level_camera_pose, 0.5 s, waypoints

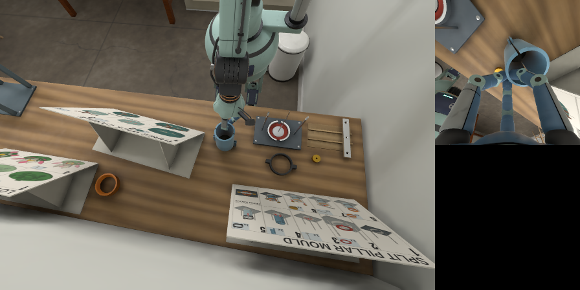R 2 624 307, -4 100 -7, -98 -5 -18, 2, tips 0 -8 146, 10 5 146, -6 3 146. Base. Camera 731, -5 94 34, 100 6 0
R500656327496600493402495482002t500500500i500500500m500500500 B500500500

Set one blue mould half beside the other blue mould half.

R500656326496600493402495482003t500498500i502501500m498501500
